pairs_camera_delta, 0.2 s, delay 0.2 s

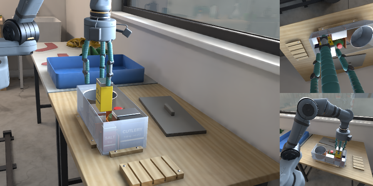R -137 -48 1010, -7 93 37, -80 -27 53, 65. Base. Camera 554, 5 -94 -34

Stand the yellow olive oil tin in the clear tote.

position x=-1 y=+26 z=+8 rotation rx=+0.0 ry=-0.2 rz=-0.2 grip=-9 | base forward=+0 left=+0 turn_left=+0.0
